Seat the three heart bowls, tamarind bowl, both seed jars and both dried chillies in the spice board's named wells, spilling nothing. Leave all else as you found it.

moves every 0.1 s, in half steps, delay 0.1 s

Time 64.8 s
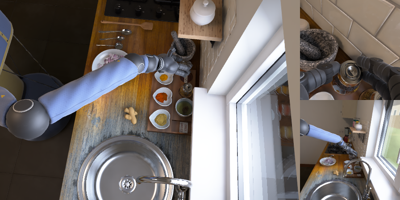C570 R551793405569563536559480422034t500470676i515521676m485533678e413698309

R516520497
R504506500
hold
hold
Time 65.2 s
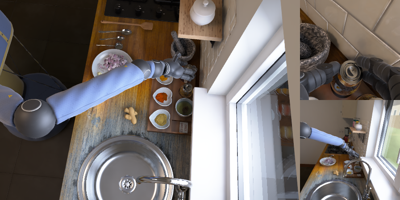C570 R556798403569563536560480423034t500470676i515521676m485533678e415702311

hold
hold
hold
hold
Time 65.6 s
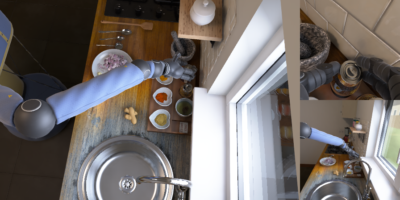C570 R556798403569563536560479422034t500470676i515521676m485533678e415702311

hold
hold
R498500501
R498506501
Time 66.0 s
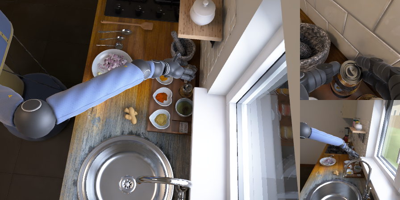C570 R556798403569563536560479422034t500470676i515521676m485533678e415702311

R498512501
R498516501
R498518501
R499518503t500507499m500490498
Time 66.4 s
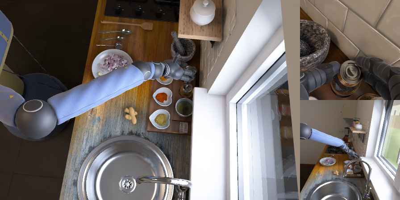C570 R556801402569563536560480422034t500470676i515521676m485533678e416704311

R499514503t500502500m500496500
R498508501t500499500i500501500m500501500
R496500502t500498500i500502500m500502500
Rt500497499i500504500m500503499
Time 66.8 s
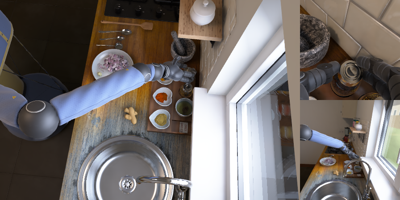C570 R556805402569563536560479422035t500469677i515521676m485534679e416707311

Rt500496499i500505500m500504499
R499496503t500492500i500513501m500506500
Rt500494500i500513501m500502500
Rt500496501i500511502
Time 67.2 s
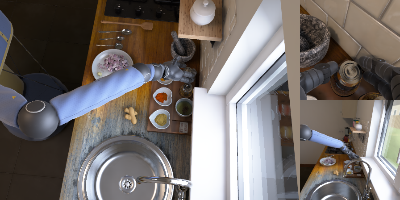C570 R556805402569563536560479422045t500465676i515526676m485538678e416707311

R496496502
R496490502i500503501
R498480501
R496466502
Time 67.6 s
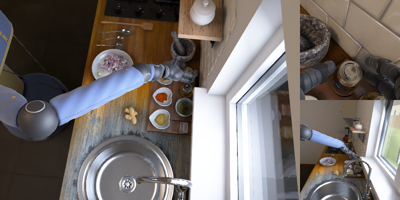C570 R556804402569563536560479422055t500461677i515537678m485539678e416706311

R493454503500502500500
R484448503500508500500
R472454502500514500500
R461468500501518502500
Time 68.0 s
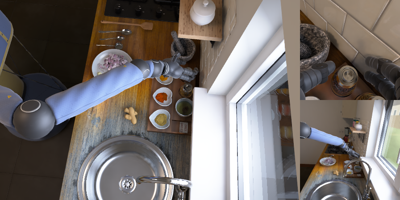C570 R554796402570563535558480421055t500461677i515538678m485539678e414701310

R458482499501520502500
R468492501499516503500
R479496503498510501500
R489496505
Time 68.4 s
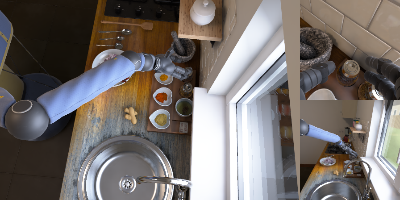C570 R547792402573563526547481414055t500461677i515538678m485539678e412697308

R495498502500502500500
hold
hold
Ri500501500
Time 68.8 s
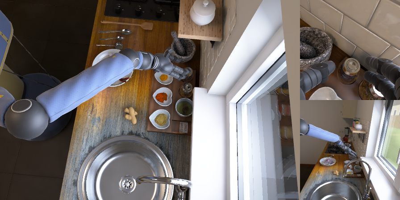C570 R546792402573563524545481413055t500461677i515538678m485539678e412696308

Rt500492502i500508502m500507502
R497496503t500478505i500520504m500519504
Rt500459503i500539503m500539503
Rt500459499i500540499m500540499
Rt500469496i500529497m500529497
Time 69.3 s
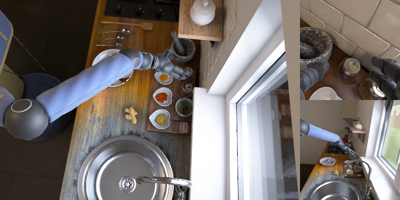C570 R546792402573563524545481413093t500440682i515556682m485556682e412696308

Rt500484496i500519496m500519496
Rt500492497
hold
R499496503t500503499i500497499m500496499
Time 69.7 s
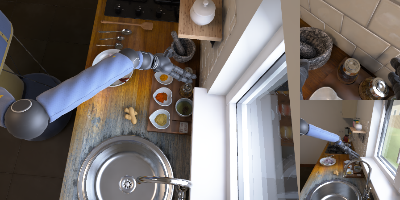C570 R546792402573563524545481413152t500410677i515589679m485589679e412696308

R499492503t500512500i500488500m500488500
R497486503500502500500t500512500
R493476503501508502500t500511500i500489500m500489500e500486511
R486472504499512503500t500507500i500489500m500489500
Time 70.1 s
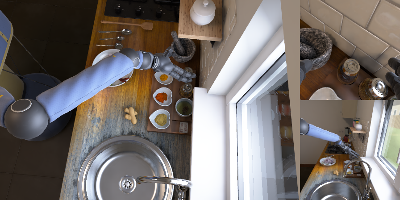C570 R546791402574563524545481413139t500419677i515580679m485580679e412695308

R477478504498514501500t500506500i500489500m500489500
R469488503500516500500t500505500i500489500m500489500
R458500504501520502500t500506500i500489500m500489500
R451508504499524503500t500507500i500489500m500489500
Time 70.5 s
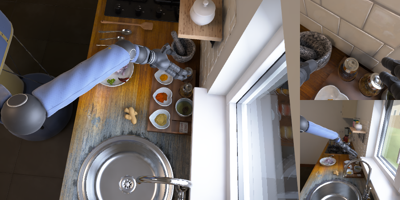C570 R542787402575564517536482409119t500427677i515568678m485568678e411691310

R448512506499524503500t500508500i500489500m500489500
R446512507499524503500t500508500i500489500m500489500
R445510505499524503500t500508500i500489500m500489500
R445510505499524503500t500509499i500489495m500488495
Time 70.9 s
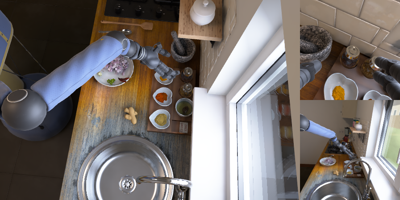C570 R533790402576565506523483404100t500434677i515557678m485557678e412689314

R445512505499524503500t500509499i500488490m500488490
R445512505500526504500t500509499i500488485m500488484
R447512504499526503500t500509500i500488486m500489486
R446512507499526503500t500512492i500489491m500489491e519494551
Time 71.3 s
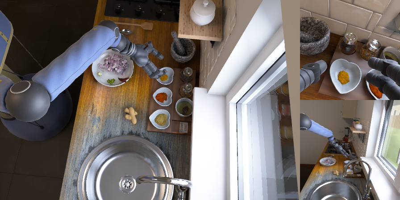C570 R520793402574567492504484401071t500446676i515540669m485539669e415688320

R446512507499524503500t500512488i500490495m500491496e518492554
R448510506499524503500t500512484i500498499m500497499
R447512504499526503500t500512488i500496499m500496499
R447512504500526504500t500509493i500498500m500498500e514486564
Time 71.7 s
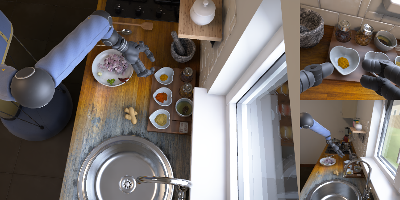C570 R509796403571568480488485402045t500461665i515528660m485528660e418686330

R447512504500526504500t500507498e507466578
R445510505499526503500t500497504i500499500e504458586
R445510505499526503500t500496503i500497499m500497499e501460585
R447512504499526503500t500501499i500500501m500499500e498462584
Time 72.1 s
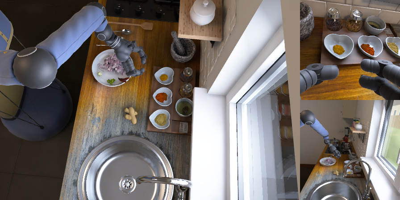C570 R498799403565569469471485406035t500469659i515527660m485527660e419679345

R447512504500526504500t500505497i500499500e496466583
R447514504500526504500t500508496i500499499m500499499e493468582
R447512504500524504500t500502499i500501500m500501500e491470578
R446512502500524504500t500501500i500501500e490474575
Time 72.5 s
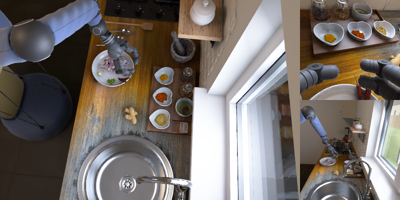C570 R487802403558570458454485412032t500471658i515526660m485525660e418671362

R447512504501526502500e490478575
R449518503501526502500e490486575
R453522504500524504500e492494569
R458526504500524504500e503510549
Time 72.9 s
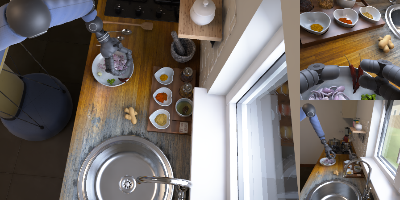C570 R476806403549571450440485421032t500472658i515526660m485526660e415665378

R469528503501520502500e511524530
R477526502501516502500
R484520503501510502500
R488510503501506502500
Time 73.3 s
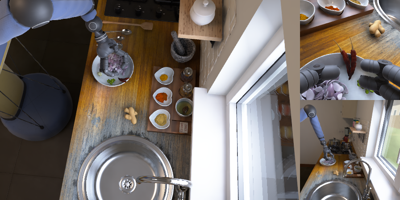C570 R469812403539573444429484431032t500472658i515526660m485526660e416668385

R493502503500504500500
hold
R499498503
hold
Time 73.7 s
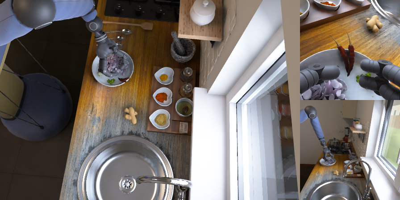C570 R468814403537573443427484433032t500472658i515526660m485526660e417669386

hold
hold
R498500501
R500504500
R503512497500498500500
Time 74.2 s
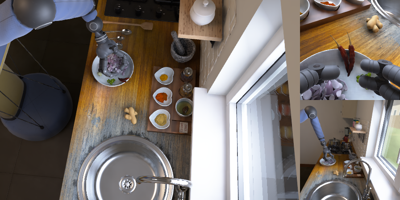C570 R468814403537573443427484433032t500472658i515526660m485526660e417670386

R504518494
R502520490
R504518489
R505514491
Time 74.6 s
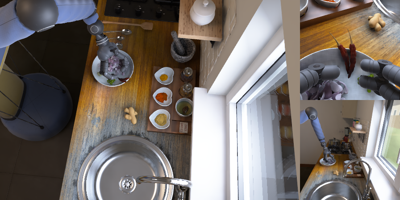C570 R469818402537573443428484433032t500472658i515526660m485526660e418672385

R506512493
R505512491
R505512491
R504508494
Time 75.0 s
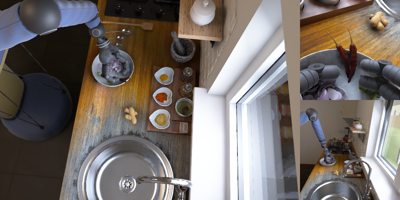C570 R471821399538573443428484433032t500472658i515526660m485526660e420675384

R501504497
R499500498
R498498501
hold
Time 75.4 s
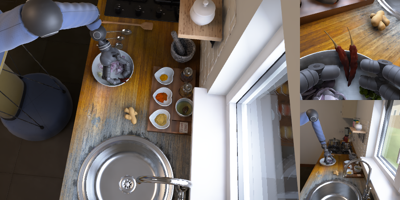C570 R471823398538573443428484433032t500472658i515526660m485526660e420676383

Rt500504500i500496500m500496500
Rt500505500i500495500
Rm500496500
Rt500503500i500495500m500496500
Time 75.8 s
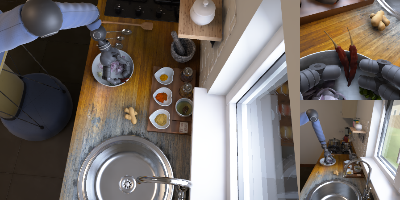C570 R471823398538573443428484433027t500475658i515524660m485524660e420676383

Rt500503500i500495500m500496500
Ri500495500m500496500
Rt500503500i500495500m500496500
Rt500503500i500495500m500496500
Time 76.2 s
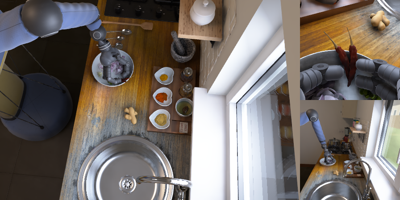C570 R471823398538573443428484433019t500478658i515519660m485520660e420676383

Rt500504500i500495500m500496500
Rt500504500i500495500m500496500
Rt500504500i500495500m500496500
Rt500504500i500495500m500496500
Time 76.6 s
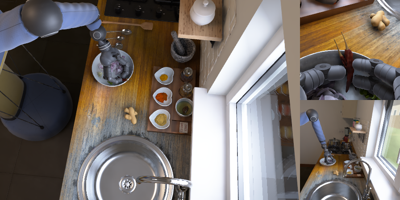C570 R471823398538573443428484433009t500482659i515513660m485515660e420676383

Rt500500499i500500499m500499500
Rt500500499i500500499
hold
Rt500502499i500498499m500498499
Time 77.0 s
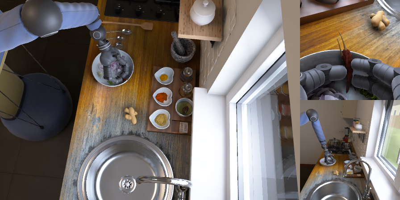C570 R471823398538573443428484432007t500483659i515511660m485514660e420676383

Rt500502500i500498500
hold
hold
hold
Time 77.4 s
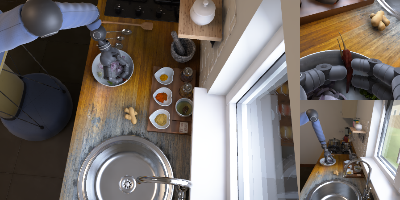C570 R471823398538573443428484432007t500483659i515511660m485514660e420676383

hold
hold
hold
R499494503
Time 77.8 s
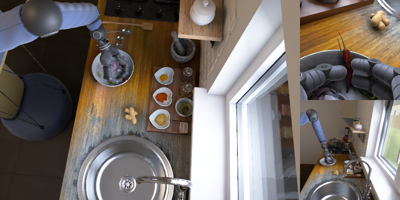C570 R471823398538573443428484432007t500483659i515511660m485514660e420676383

R497488503
R496480506
R494472507
R494466507
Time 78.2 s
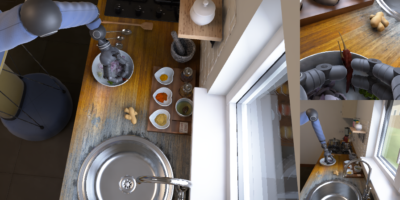C570 R471821398538573443428484432007t500483659i515511660m485514660e420675383

R495464504
R497464503e488476499
R499464503
R499472503
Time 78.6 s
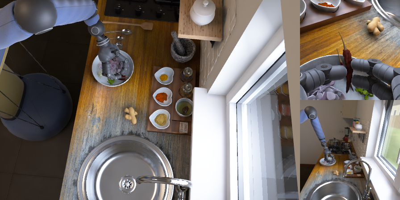C570 R471814399538573443428485432007t500483659i515511660m485514660e417670382

R498482501
R498490501
hold
hold
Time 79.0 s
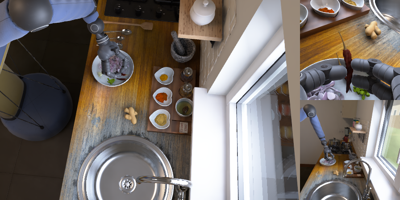C570 R471810399538573443428484432007t500483659i515511660m485514660e415667382

R499488503e494492507
R500480500500498500500e487478510
R506470493500496500500e485472496
R515468484502492499500
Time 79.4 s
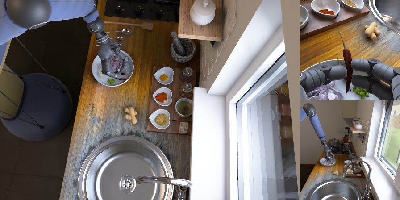C570 R471809399538573443428484432007t500483659i515511660m485514660e414664383

R531476471502484499500
R545486458504478498500
R560492442504470498500
R570496431505464498500e488492387
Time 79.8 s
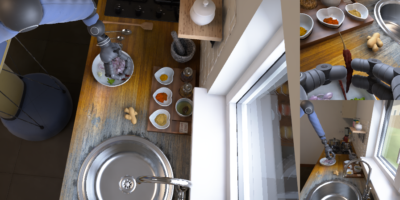C570 R477804393544574448436486425007t500483659i515511660m485514660e411659374

R576496426506460499500e482496368
R581496422506458499500e477502352
R584496418507456497500e473512343
R584496418507456497500e468520341
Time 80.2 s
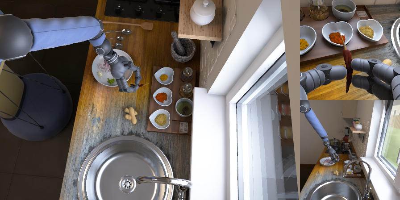C570 R494804378556575465458489410007t500483659i515511660m485514660e408657349

R583494421507456497500e463534339
R584494423507456497500e462552337
R585496420507456497500e462568342
R587498419508456499500e464574361
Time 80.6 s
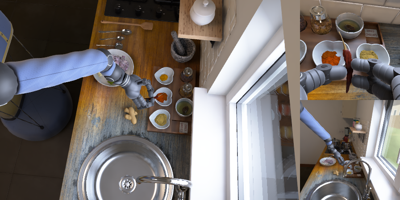C570 R512803361565575486488493401007t500483659i515511660m485514660e400663318

R587496419508456499500e467588372
R584494423507458497500e471610377
R575500429506462495500e479618395
R566508437507468497500e492614424
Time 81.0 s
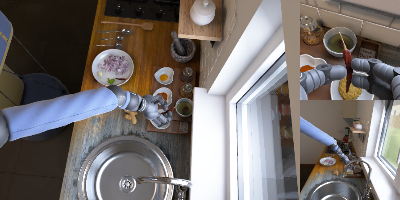C570 R531803345566575509518497402007t500483659i515511660m485514660e394679292

R552518455505478498500e501606449
R538528468503488497500e506598464
R522528481501494497500e510572482
R513518490
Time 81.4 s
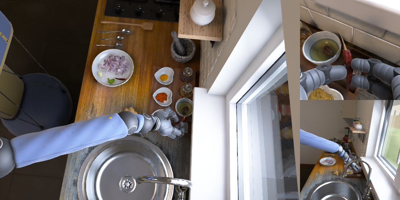C570 R542807334564574522534499406007t500483659i515511660m485514660e393699280

R504506498
hold
hold
hold
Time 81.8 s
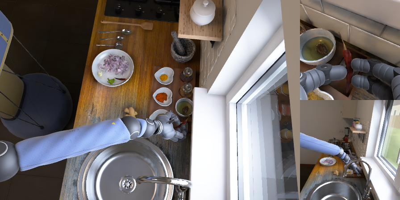C570 R544810332564573523535499406007t500483659i515511660m485514660e393703279

R499502503
R498508501t500503499i500497498m500497499
R496516502t500505498i500495497m500496498
R496520502503500501500t500506497m500495497
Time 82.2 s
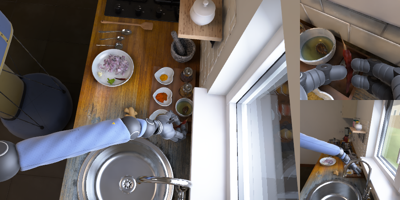C570 R544811332564573523535499406006t500483659i515511660m485514660e394704279

R497520503i500494497
R496520502t500506497m500495497
R499514503
R499508503t500504498i500495497m500496498
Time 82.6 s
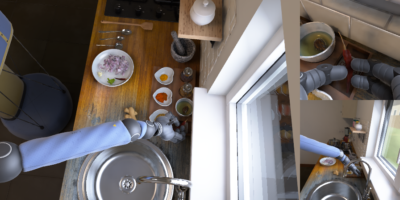C570 R544816332564573524535501406005t500484659i515511660m485513660e394707279

R499500503t500501499i500498499m500499499
Rt500499500i500501500m500501500
Rt500498500i500502500m500502500
Rt500497500i500504500m500504500
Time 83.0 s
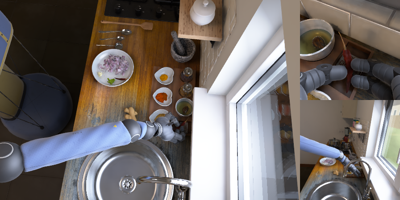C570 R544818332564573524535501406006t500483659i515511660m485513660e395708279

Rt500495500i500505500m500505500
Rt500497500i500507500m500504500
Rt500499500
hold
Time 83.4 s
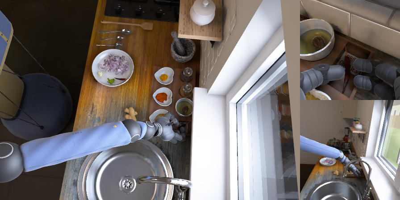C570 R544818332564573524535501406015t500479659i515516660m485518660e395708279

hold
hold
hold
R497488503
R495476504t500499500m500501501
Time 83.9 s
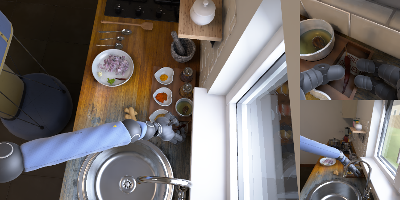C570 R544818332564573524535501406017t500479659i515519661m485519660e395708279

R491460509498504501500
R483450516496506502500
R467454534494510505500m500501500
R453468547493516510500e504474514
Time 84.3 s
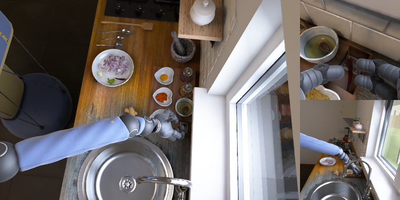C570 R542810334564574521532500405018t500479659i515519661m485519661e393703279

R437482566491522513500e513488518
R423490577487526515500e525478537
R413492585485530516500e537448567
R411492590486532517500e547436591
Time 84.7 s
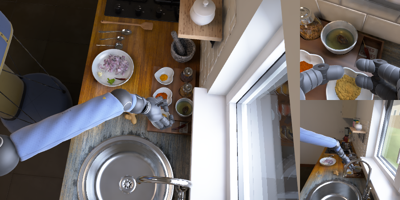C570 R528807347560580506516496401018t500479659i515519661m485520660e394697282

R410492593484532518500
R409494591484532518500
R409494589485532520500
R409494589485534520500
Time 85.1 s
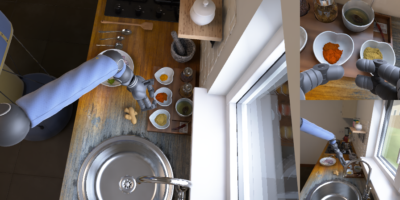C570 R509806365549586486494487401018t500479659i515519661m485520660e403685301

R409494589484534518500e554474634
R410494591484532518500e549478638
R411494590484532518500
R411496590485532520500e539496636
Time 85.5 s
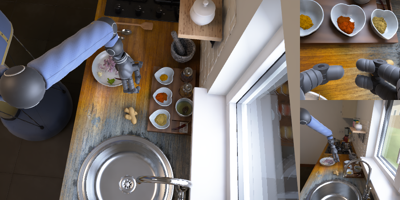C570 R490806383533589468475476406018t500479659i515519661m485520660e413678326

R419500583488530517500e525478642
R427506572489526514500e506456649
R442518557492518510500e496456633
R455530542494510507500e495474605
